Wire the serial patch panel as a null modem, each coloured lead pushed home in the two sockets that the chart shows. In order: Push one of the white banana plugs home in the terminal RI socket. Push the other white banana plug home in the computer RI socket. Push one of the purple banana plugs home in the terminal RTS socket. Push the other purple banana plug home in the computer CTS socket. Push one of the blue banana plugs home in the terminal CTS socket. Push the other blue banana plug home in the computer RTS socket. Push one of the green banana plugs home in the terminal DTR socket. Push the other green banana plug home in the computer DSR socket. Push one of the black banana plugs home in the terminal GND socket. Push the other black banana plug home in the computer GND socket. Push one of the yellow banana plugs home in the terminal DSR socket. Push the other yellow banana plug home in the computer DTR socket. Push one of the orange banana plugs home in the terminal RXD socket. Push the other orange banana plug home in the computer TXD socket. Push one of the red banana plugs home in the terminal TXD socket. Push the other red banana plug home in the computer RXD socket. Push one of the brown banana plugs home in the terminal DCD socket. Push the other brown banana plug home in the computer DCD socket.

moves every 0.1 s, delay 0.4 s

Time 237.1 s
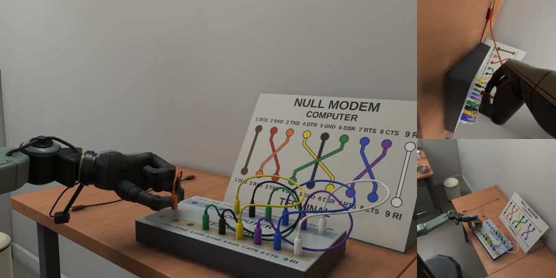C510 R487560434584526453550496586000t524543628i525567630m508555575r487552566e376536363

R502506500501501502500
R500506500
hold
R500501500
hold
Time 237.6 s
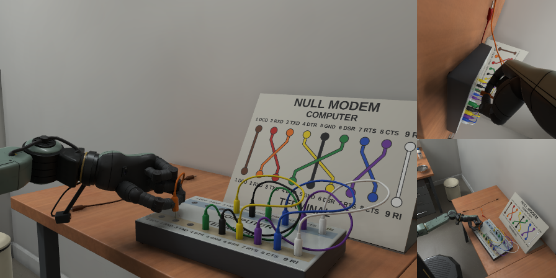C510 R487562434583528452551497586000t524543628i525567630m508555575r487552567e376536364

hold
R500505500t501508497i501492496m500499501r500499500
R500509500t501507497i501493496
R500508500t502509496i501491495
Rt502507497i502493496
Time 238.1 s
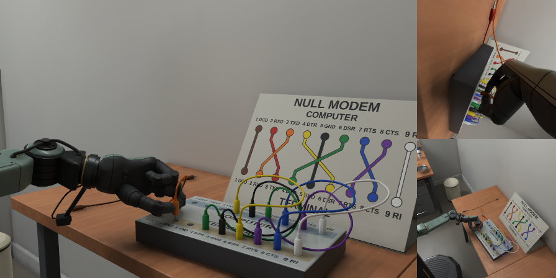C510 R487563434583529452551497586000t524543628i525567630m508555575r487552567e377536364

R500501499t501502499i501497499
R500500499t500499500i500501500
R501500500t500499500
R501500500500500500500t500499500
Rt500499500i500501500
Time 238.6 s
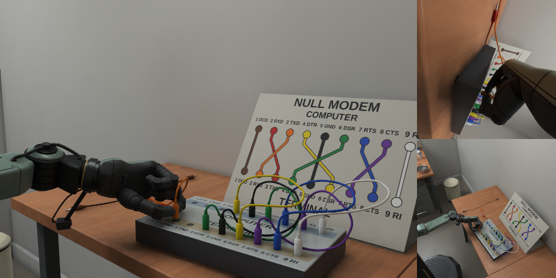C510 R487565434583529452551496586000t523543628i525567630m508554576r487552567e377536365

Rt500496500i499503500
Rt500496500i499504500
hold
Rt500500501i500503500m500499505r500498505
R500499500m500498508r500499506
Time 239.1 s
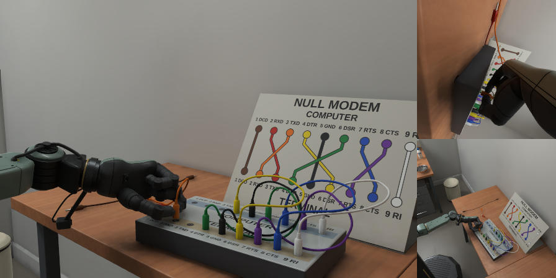C510 R487565434582529452551497586000t523542628i525568630m508554576r487552567e377536365

R500493500i500501500m500498509r500500508
R500487500m500500510r500498509
R500486500t500501500i500499500r500499506
R501488500m500500503r500498504
R501493500m500501501
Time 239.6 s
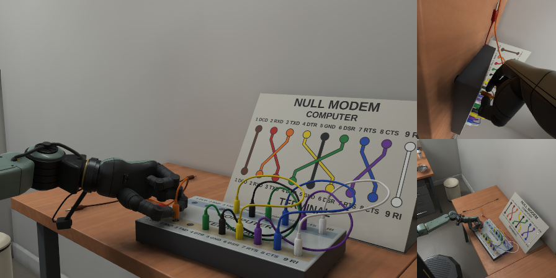C510 R488565434582529452551497586005t523539629i524573630m508552580r487550571e377536365

R500498500500500500500
hold
Rt500501500i500498500
Rt499504500i500495500
hold
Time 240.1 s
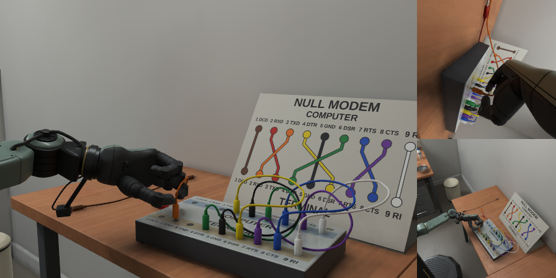C510 R488559434582530452551497586003t523540629i524573630m508552589r487548580e377536364

Rt500504500i501495500
Rt500504500i500495500
Ri500495500
R500499500t500504500i500495500
Rt500504500i501495499
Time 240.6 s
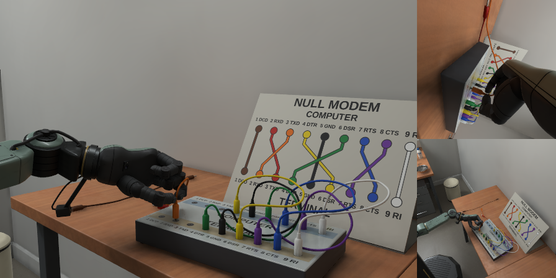C510 R488559434583530452551497586000t522543629i524569631m508553590r487548580e377536364

Rt500505499i501495498
Rt500506499i500498499
Rt501504497i501495497m500500499r500500499
Rt501511493i502489493m500500497r500500497
Rt503517489i504483489m500499496r500500496
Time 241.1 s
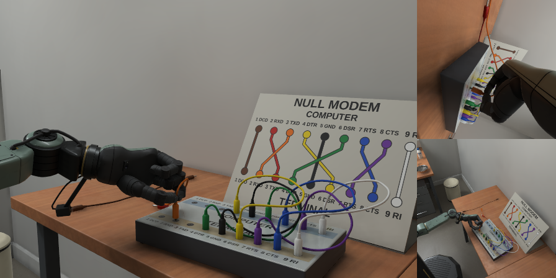C510 R488559434583530452551497586000t522547630i525564632m508553590r487548580e377536364

Rt503519489i504482488m500500496
Rm500500496r500500496
R500501500m500500496
R500502500m500500496r500500497
R500505500m500500496r500501497
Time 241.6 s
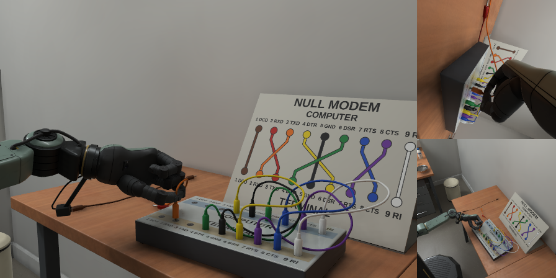C510 R488559434583530452551497586000t523548629i525562631m508552586r487548577e377536364

R500509500m500500496r500501497
R500513500m500500496r500501497
R500516500r500501497
R500513499m500501498
Rt503517489m500501498r500501498
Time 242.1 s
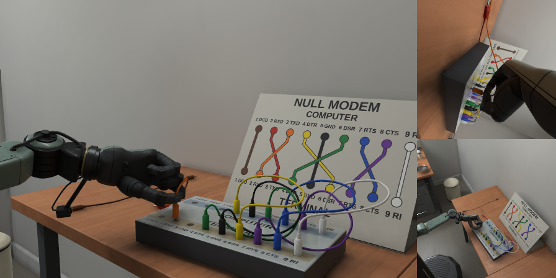C510 R488559434583529452551496586000t523549629i525563631m508553580r487549572e377536364

Rr500502499
hold
R500510499
R500505499t502511493i503490493m500500502r500499502
R500500499t500500497i500501497m500499509r500499506
R500499500t500491501i499510500m500500509r500496509
R500500500t500499500i500502500m500499511r500497509
